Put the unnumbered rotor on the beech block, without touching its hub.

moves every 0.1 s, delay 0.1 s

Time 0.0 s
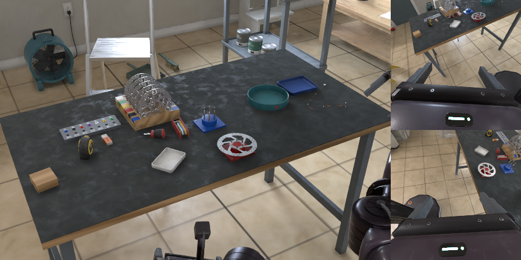C534 R633686551426566485470488594110e736668512 L495688411488556582598522499110e579663337

R501500500 L501499500
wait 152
R499500500500500500460
R490503504500500500460
R480507508501501499460
R468512515502504497500 L500500500
R458516520504507495460
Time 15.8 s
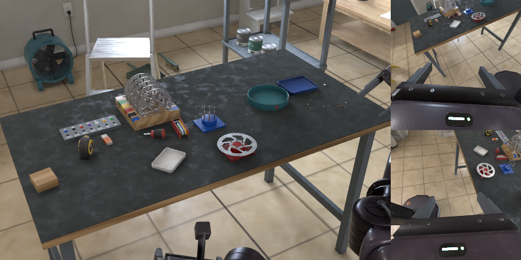C534 R624689555428568488471487595084e733667521 L495688411488556582598522499110e579663337

R453518522505509494460
R453517522505509494460
R453517522505509494466
R454517522506510494500
R454518522506510494500
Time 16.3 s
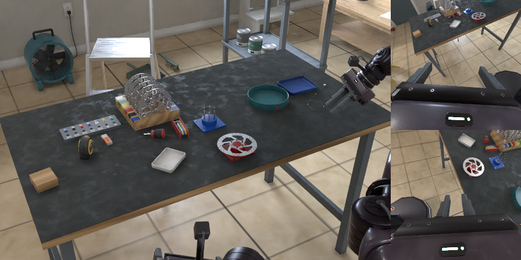C534 R598699568436577505485482597021e712667549 L495688411488556582598522499110e579663337

R455518522506509494500e443506536 Le500500500
R456519522506509493500e441504529
R456519523506510493500e440502524
R457521523505510493500e441500518
R458522523505509494500e444495511
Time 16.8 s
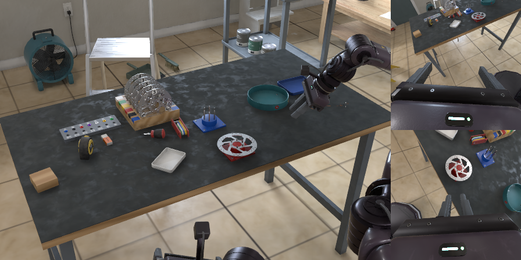C534 R573710581449583522499474597021e680669565 L495688411488556582598522499110e579663337

R459524524506509494500
R461525525506509494500
R463528525506509493500
R465530525506509494500
R468533524505508495500
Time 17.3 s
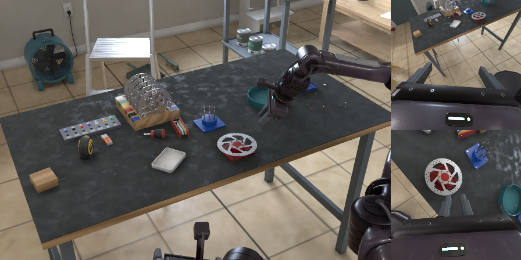C534 R551725594464586537510465593021e650670565 L495688411488556582598522500110e579663337

R473534523504506496500
R482528519
R491519513501501500500
R498510507
hold
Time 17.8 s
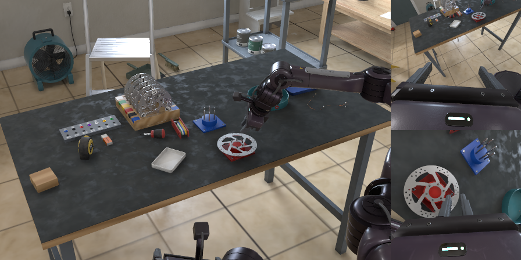C534 R541739602470586541514461591021e636674561 L495688411488556582598521499110e579663337

hold
hold
hold
hold
hold
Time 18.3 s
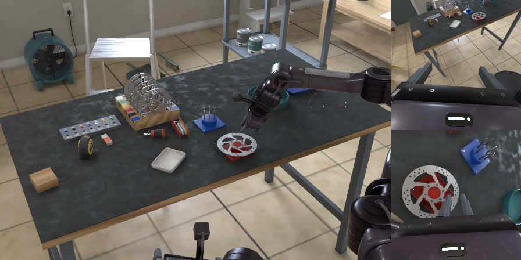C534 R541739602470586541514461591021e636674561 L495688411488556582598521499110e579663337

R503499500
hold
hold
R501499500
hold
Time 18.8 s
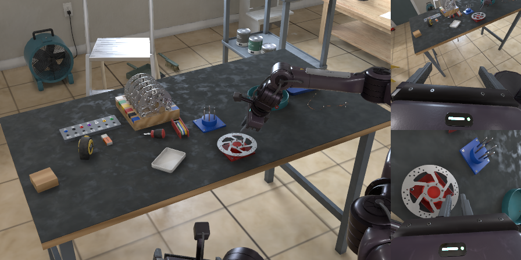C534 R542739603470586541514461591021e636674561 L495688411488556582598521499110e579663337

hold
hold
hold
hold
hold
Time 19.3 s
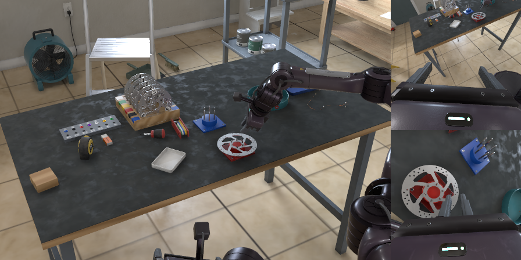C534 R542739603470586541514461591021e636674561 L495688411488556582598521499110e579663337

hold
hold
hold
hold
hold
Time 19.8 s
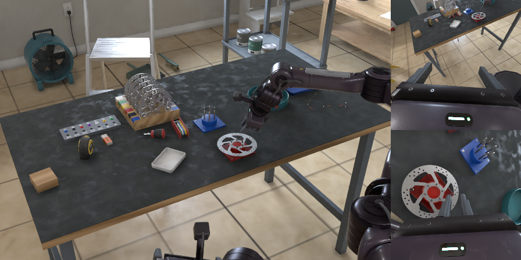C534 R542739603470586541514461591021e636674561 L495688411488556582598521499110e579663337

hold
R499506503
R496512506
R495517508500501500500
R495517509
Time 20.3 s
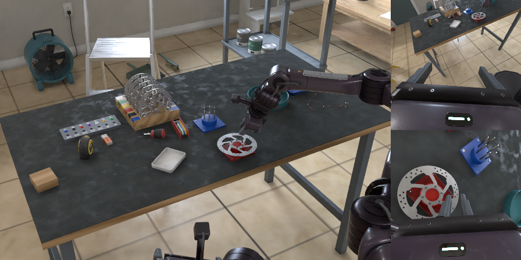C534 R540743605470586542515461591021e633675560 L495688411488556582598521499110e579663337

R496514507
R497509505
R499508503
R499507503
R500504502
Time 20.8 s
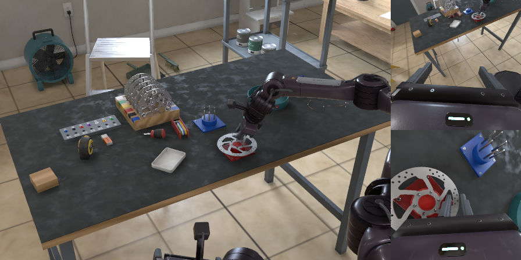C534 R538750608470586542515461591021e629678557 L495688411488556582598521499110e579663337

hold
hold
hold
hold
hold
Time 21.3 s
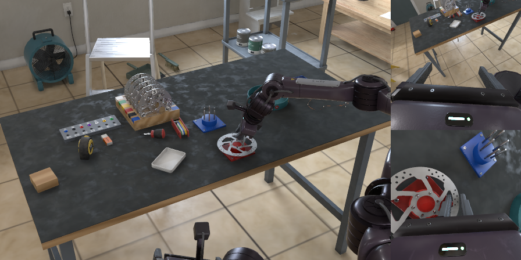C534 R538750608470586542515461591021e629678557 L495688411488556582598521499110e579663337

hold
hold
hold
hold
hold
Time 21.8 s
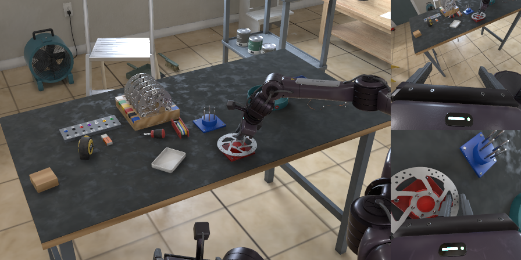C534 R538750608470586542515461591021e629678557 L495688411488556582598521499110e579663337

hold
hold
hold
hold
hold
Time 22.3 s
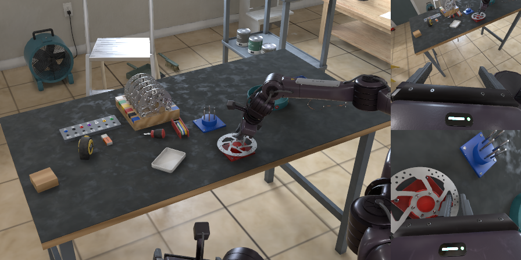C534 R538750608470586542515461591021e629678557 L495688411488556582598521499110e579663337

hold
hold
hold
hold
hold
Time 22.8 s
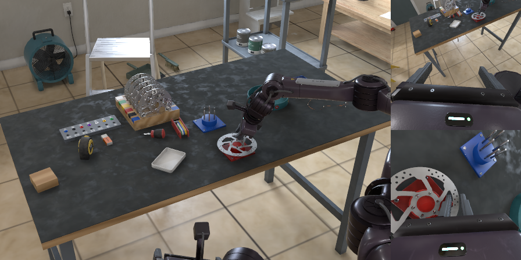C534 R538750608470586542515461591021e629678557 L495688411488556582598521499110e579663337

R501499500500500500480
hold
hold
hold
hold
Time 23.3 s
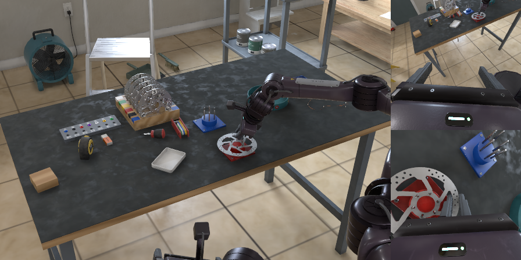C534 R537750608470586542515461591015e629678557 L495688411488556582598521499110e579663337

R502496500
R502492500
R502489500
R502487500
R503479499500499500500
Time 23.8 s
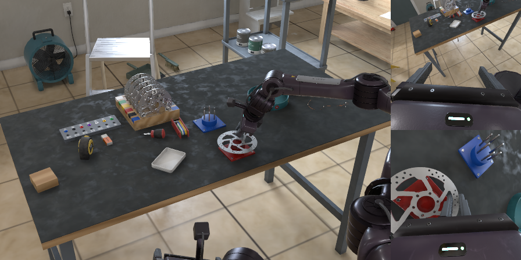C534 R538746608470586542515461591015e630676558 L495688411488556582598521499110e579663337

R506469499500497500500
R516463499499495500500
R526464499499492501500
R536473499500491500500
R540484499500492500500
